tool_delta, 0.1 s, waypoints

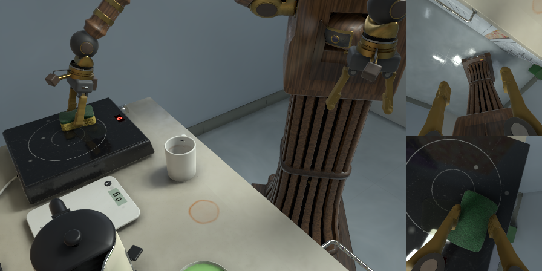R -378 540 828, -28 94 -20, -57 1 82, 51. L 327 386 621, 0 100 0, -98 0 17, 100. Camera 630, -1 60 80, 100 1 0

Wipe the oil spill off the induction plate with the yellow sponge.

R493454500499500500499 L500501500500500500500
